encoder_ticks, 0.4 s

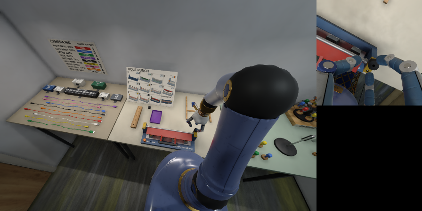R joints -16 15 -21 132 14 35 75, 387 -6 149, 0 4 -100, -1 -100 -4, 33, tips 0 -25 146, 21 12 146, -21 13 147. Torso joints 572. Base. Camera 14 164 790, 61 11 -79, 18 -98 0
1867,2223,1813,3549,2203,2444,2904,33,0,-25,146,21,12,146,-21,13,147,572,0,0,2048

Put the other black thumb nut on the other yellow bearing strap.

1847,2278,1932,3449,2147,2474,2652,33,0,-25,146,21,12,146,-22,13,147,572,0,0,2048
